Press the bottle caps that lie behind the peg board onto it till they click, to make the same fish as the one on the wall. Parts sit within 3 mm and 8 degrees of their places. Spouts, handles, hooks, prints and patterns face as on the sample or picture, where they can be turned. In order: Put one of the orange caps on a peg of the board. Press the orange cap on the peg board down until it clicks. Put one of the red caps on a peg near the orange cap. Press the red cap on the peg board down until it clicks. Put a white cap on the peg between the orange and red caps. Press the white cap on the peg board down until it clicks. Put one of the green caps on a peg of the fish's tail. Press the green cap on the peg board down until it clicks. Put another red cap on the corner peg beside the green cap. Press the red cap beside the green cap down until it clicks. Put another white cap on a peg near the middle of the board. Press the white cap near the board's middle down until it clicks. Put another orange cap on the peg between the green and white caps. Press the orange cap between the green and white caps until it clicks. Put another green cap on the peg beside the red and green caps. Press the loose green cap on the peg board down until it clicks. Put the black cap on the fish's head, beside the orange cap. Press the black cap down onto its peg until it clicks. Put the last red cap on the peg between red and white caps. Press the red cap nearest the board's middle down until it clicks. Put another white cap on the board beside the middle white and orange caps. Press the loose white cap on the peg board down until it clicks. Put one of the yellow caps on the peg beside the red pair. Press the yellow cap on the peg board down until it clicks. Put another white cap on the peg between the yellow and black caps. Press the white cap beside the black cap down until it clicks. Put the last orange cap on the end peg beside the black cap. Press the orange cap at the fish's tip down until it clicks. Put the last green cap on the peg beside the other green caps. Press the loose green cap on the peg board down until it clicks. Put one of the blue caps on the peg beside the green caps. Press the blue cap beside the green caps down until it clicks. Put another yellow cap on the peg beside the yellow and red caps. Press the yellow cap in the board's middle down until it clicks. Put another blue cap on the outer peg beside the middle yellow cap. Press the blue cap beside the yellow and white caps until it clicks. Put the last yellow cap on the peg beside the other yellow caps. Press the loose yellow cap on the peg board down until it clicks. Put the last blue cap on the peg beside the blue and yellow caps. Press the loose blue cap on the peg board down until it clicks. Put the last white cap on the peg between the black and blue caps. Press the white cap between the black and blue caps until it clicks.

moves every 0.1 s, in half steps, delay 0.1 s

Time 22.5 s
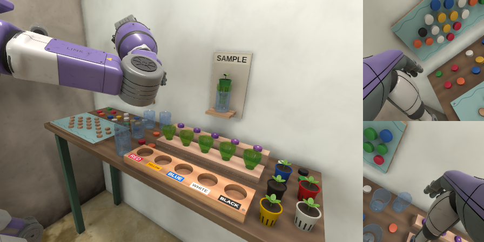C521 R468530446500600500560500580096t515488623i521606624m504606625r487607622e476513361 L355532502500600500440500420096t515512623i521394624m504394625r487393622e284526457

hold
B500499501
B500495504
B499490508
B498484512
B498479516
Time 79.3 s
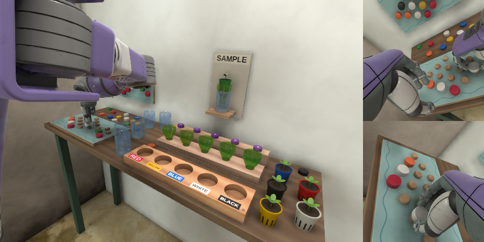C521 R392582456500600500456500590025t516527624i524567625m506566625r490543556e468516399 L357550450500600500468500405033t515477624i524430625m506429626r490459565e288494382

R500512500i500502500m500502500e499522492
Rt500499500i500502500m500502500e500516494
R500488500t500498500i500502500m500502500
R500474503
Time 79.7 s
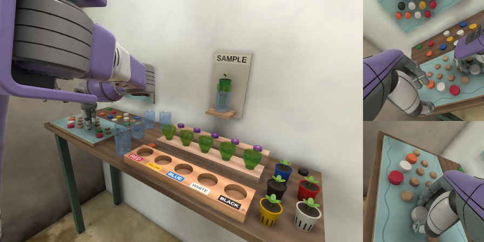C521 R392583456500600500456500590029t515525624i524569625m506569625r490543556e468519398 L357550450500600500468500405033t515477624i524430625m506429626r490459565e288494382

R493474515m500502500r500499503e490498502
R487486528t500499500i500501500r500499505e476514501
R485502527t500499500r500499505e472514499
R492512519r500499506e479510500
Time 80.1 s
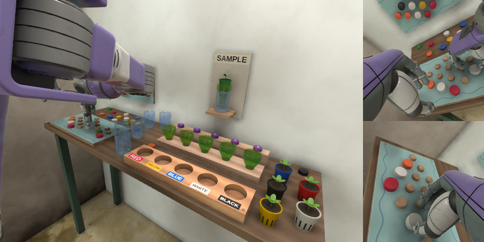C521 R390579459500600500456500590032t515524624i524570625m507571625r490541560e465519399 L357550450500600500468500405033t515477624i524430625m506429626r490459565e288494382

R495520509r500499505
R500526503500500500500
R501530498
R503532500
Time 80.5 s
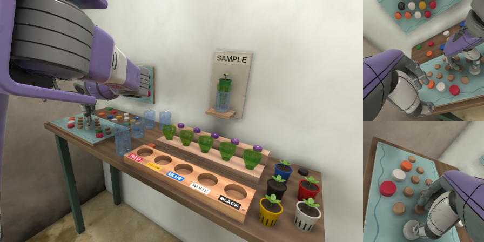C521 R389581461500600500456500590034t515522624i524571625m507571625r490540565e462520399 L357550450500600500468500405033t515477624i524430625m506429626r490459565e288494382

R503532500
hold
Rt502501501
hold
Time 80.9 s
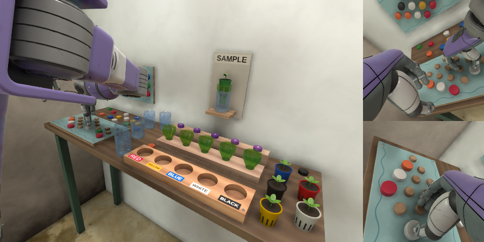C521 R389581461500600499455501590034t514522624i524571625m507571625r490540565e462520399 L357550450500600500468500405033t515477624i524430625m506429626r490459565e288494382

R507526498t503499502i500502500m500502500
R521502491
R538474483t503497502i500502500
R564456471
R582452459t499498500
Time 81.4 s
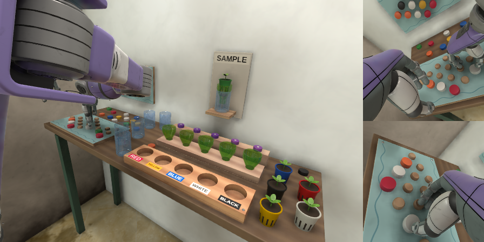C521 R394578459500600500456501590037t517521626i524573625m507573625r490540565e472518398 L357550450500600500468500405033t515477624i524430625m506429626r490459565e288494382

R593462453t499500499
R594466454t499500499r500500501
R595468452t499500499
R598468449
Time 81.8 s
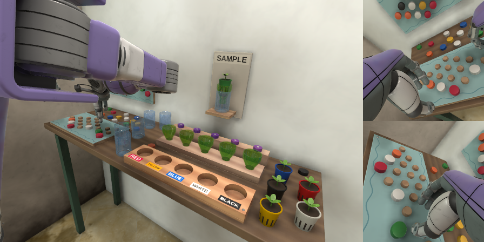C521 R414570449500600501456499590037t516521625i524573625m507573625r490540566e494513390 L357550450500600500468500405033t515477624i524430625m506429626r490459565e288494382

R598472449
R600476451
R600484451
R598490449
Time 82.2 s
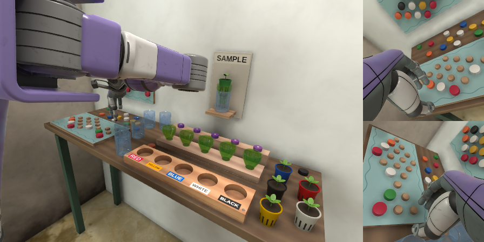C521 R435564439500600501456499590038t515521624i524573625m507573625r490540566e512509375 L357550450500600500468500405033t515477624i524430625m506429626r490459565e288494382

R600498451
R598506449
R600520451
R591536454
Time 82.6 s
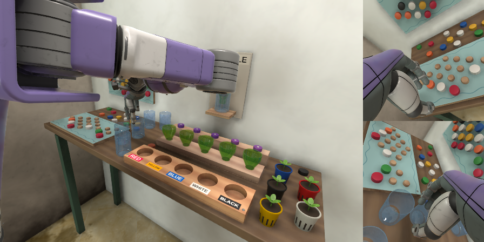C521 R459565427500600501456499590038t515521624i524573625m507573625r490540566e525506355 L357550450500600500468500405033t515477624i524430625m506429626r490459565e288494382

R575556461
R557572473
R531574485
R512564495
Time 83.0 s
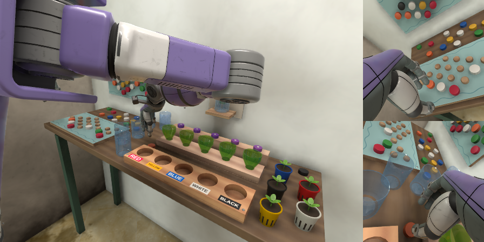C521 R471577421500600500456500590038t515521624i524573625m507573625r490540566e528509344 L357550450500600500468500405033t515477624i524430625m506429626r490459565e288494382

R500536500
R497512500
R500502500
hold
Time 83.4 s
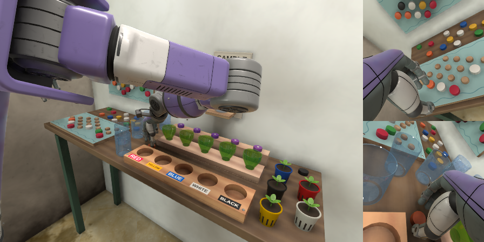C521 R471583421500600500456500590038t515521624i524573625m507573625r490540566e527511345 L357550450500600500468500405033t515477624i524430625m506429626r490459565e288494382

hold
R503500503
R506504505
R506512505
R502520501t500503500i500497500m500497500
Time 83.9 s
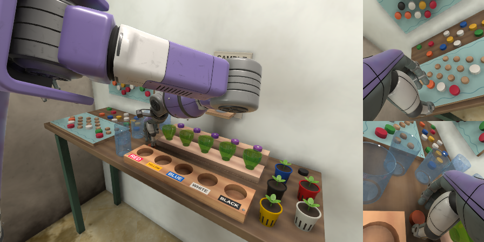C521 R472584422500600500456500590038t515521624i524573625m507573625r490540566e527512345 L357550450500600500468500405033t515477624i524430625m506429626r490459565e288494382

R500520500t500505500i500495500m500495500
R500518500i500495500m500495500
Rt500504500i500496500m500496500
Ri500498500
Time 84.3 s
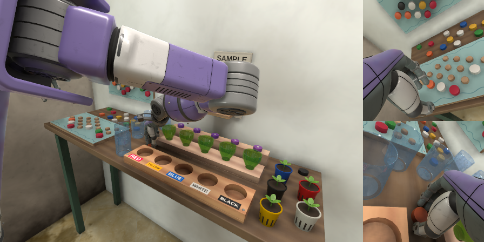C521 R472588422500600500456500590027t515525624i524568625m507567626r490540566e527513345 L357550450500600500468500405033t515477624i524430625m506429626r490459565e288494382

Rt500507499i499497499m500496499r500500498
R500496500t501511498i499495499m500495498r500500497
R500472500t501511497r500500497
R496444502t501511497i500493499m499494498r500500497e507470498
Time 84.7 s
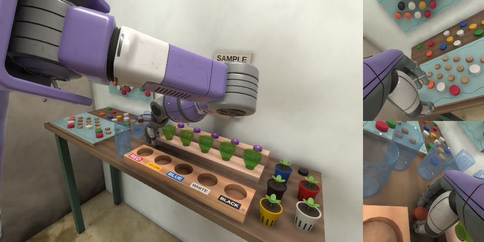C521 R472587422500600500456500590024t515527624i523567625m507566625r490540564e527512345 L357550450500600500468500405033t515477624i524430625m506429626r490459565e288494382

R474424512500506500500r500500497e503470515
R450418525500514500500t500510498i499493498m500493498r500500497
R431428535500518500500i499494498m500494498r500500497
R418436541500518500500t500508498i499495499m500496499r500501497
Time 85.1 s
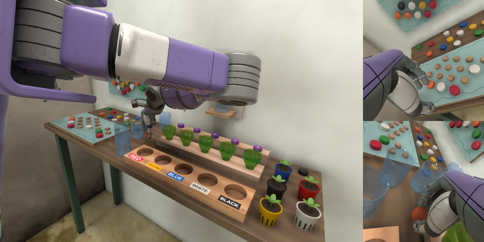C521 R463569426500600500463500593024t515527624i524565625m506565625r490540560e526508352 L357550450500600500468500405033t515477624i524430625m506429626r490459565e288494382

R411452543500518500500t500507498i500497499m500497499
R407464544500520500500t500505499i500498500m500498500r500501499
R402478548500520500500t500504499r500501500
R403488549500518500500t500506499m500497499r500500501e421506596
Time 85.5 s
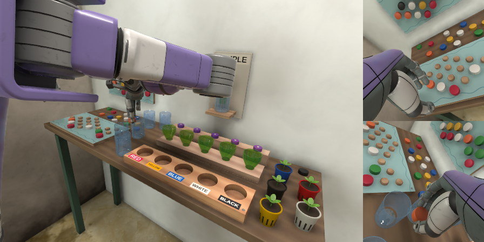C521 R446562434500600500475500597025t515526624i524566626m506566626r490542558e514510373 L357550450500600500468500405033t515477624i524430625m506429626r490459565e288494382

R402500548500518500500t500505499m500497499
R402512548500520500500t500504499i499498499m500498499r500500502
R403528546500520500500t500503499r500500502
R406538546503518500500i499499499m500499499r500499502
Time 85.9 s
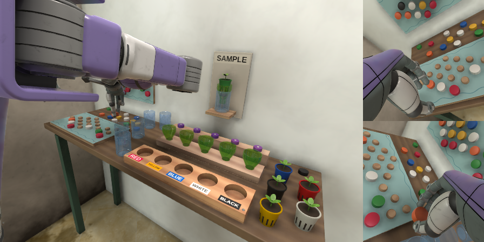C521 R425563445500600499490501599025t515526624i524566625m506566626r490542559e494513390 L357550450500600500468500405033t515477624i524430625m506429626r490459565e288494382

R415550541503518500500t501506499i500497499m500497499r500499502
R424560537502518501500t501511498i500495499m500495498r500500499
R441562529500514500500t501512497i499494499r500501498
R460552519500510500500m500494498r500501497
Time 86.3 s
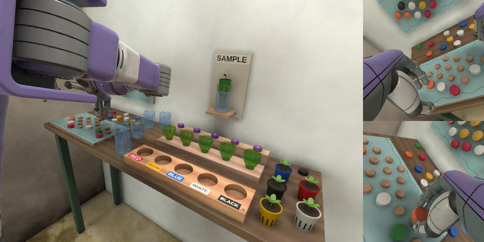C521 R406575454500600499504501600024t515527624i524566625m506566625r490541560e474520397 L357550450500600500468500405033t515477624i524430625m506429626r490459565e288494382

R481532510503506500500r500501497
hold
Rr500501498
hold
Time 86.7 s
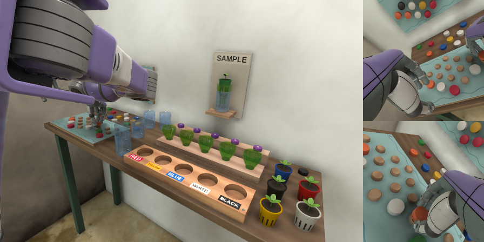C521 R403579455500600500507500600024t515527624i523566625m506565625r490542557e470522397 L357550450500600500468500405033t515477624i524430625m506429626r490459565e288494382

R500502500
R498508499
R498516499t500508499i500495499m500496499
R500522500t500503500i500498500m500499500
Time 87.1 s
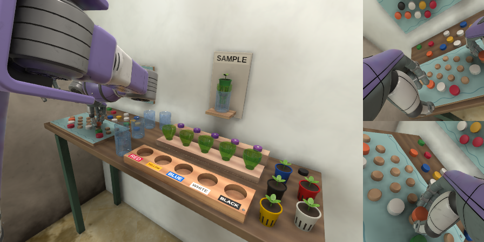C521 R403581455500600501506499600024t515527624i524566625m506566625r490543556e470523396 L357550450500600500468500405033t515477624i524430625m506429626r490459565e288494382

R500520500t500499500i500501500m500501500
R500514500i499502500m500501500
R500504500t500499500i500502500m500502500
R500486500t500498500i500503500m500502500
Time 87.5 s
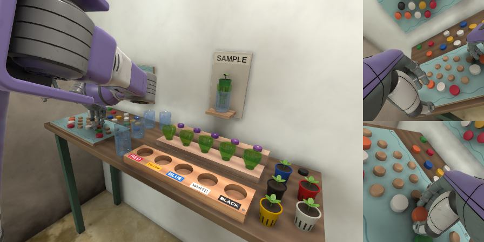C521 R403584455500600501506499600027t515525624i523568626m506567626r490543556e469524396 L357550450500600500468500405033t515477624i524430625m506429626r490459565e288494382

R500472503m500502500
R501476517i500502500m500503500r500499502
R504488529r500499505
R502500528r500499505
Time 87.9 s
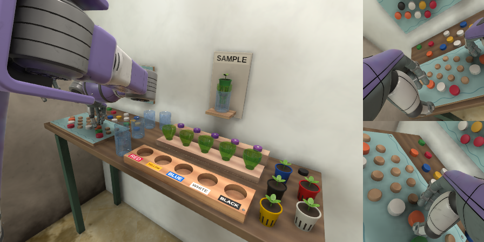C521 R403580457500600501506499600032t515524624i524570626m506570626r490542557e469522397 L357550450500600500468500405033t515477624i524430625m506429626r490459565e288494382

R502510523t500499500r500499506
R501520511r500499505
R500526503r500499504
R501528498
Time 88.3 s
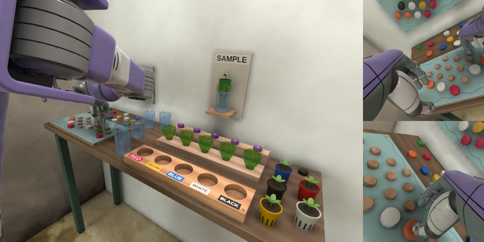C521 R403581461500600501506499600034t514522624i524570626m507571626r490541565e467522397 L357550450500600500468500405033t515477624i524430625m506429626r490459565e288494382

R501532498
hold
Rt503501502
hold
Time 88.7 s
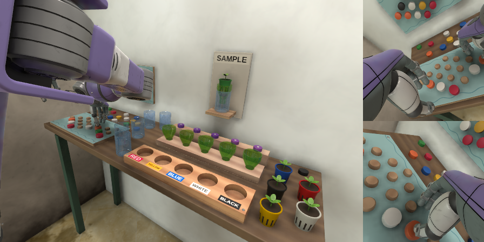C521 R403581461499600500506500600033t513523623i524570626m507571626r490540566e466522398 L357550450500600500468500405033t515477624i524430625m506429626r490459565e288494382

R504530498501502498500t504500502
R504532498t505500501
R507528501501500498500t505498501i500502500m500502500
R518504507504494498500t506497501
